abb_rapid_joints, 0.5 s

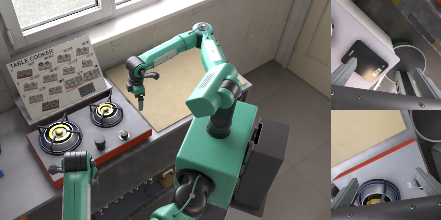R joints 94 61 -95 121 -89 87 19, 488 -281 190, 1 1 -100, -66 75 0, 110. L joints 100 70 -77 130 -72 105 -117, 406 311 322, 0 0 -100, 0 -100 0, 110. Torso joints 619. Base. Camera -18 764 1428, 22 -63 -75, -93 -36 3
T_ROB_R: MoveAbsJ [94.4,61.2,-95.1,121.0,-89.1,87.4,18.6], vmax, fine, tool0;
T_ROB_R: g_MoveTo 110.0;
T_ROB_L: MoveAbsJ [100.1,69.8,-76.7,129.9,-72.4,104.9,-117.1], vmax, fine, tool0;
T_ROB_L: g_MoveTo 110.0;
Set_torso [618.6];
Set_base [0.0,0.0,0.0];

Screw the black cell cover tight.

T_ROB_R: MoveAbsJ [93.8,69.2,-93.7,122.9,-89.6,89.0,49.3], vmax, fine, tool0;
